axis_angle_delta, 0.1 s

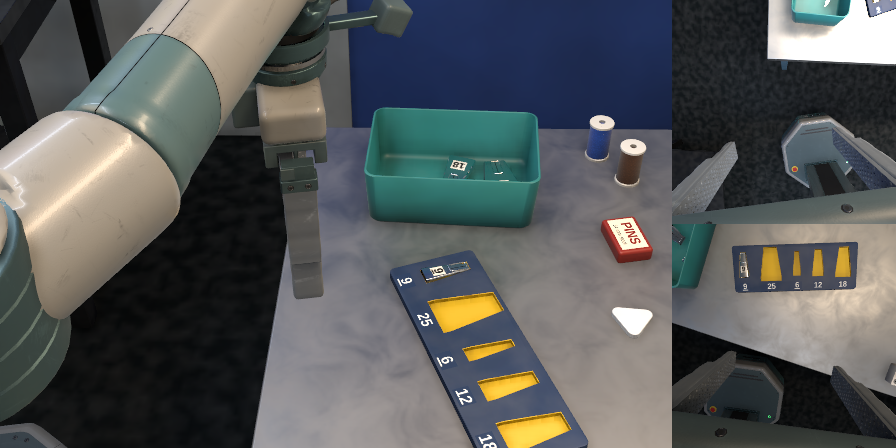R 610 -204 1056, 0 0 -100, 0 -100 0, 128. L 482 201 1154, 0 0 -100, 0 -100 0, 128. Camera 596 -827 1600, 5 75 -66, 99 -11 -5

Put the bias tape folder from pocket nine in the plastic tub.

right position: 0.0 0.0 0.0; gripper: 12.1
left position: 0.0 0.0 0.0
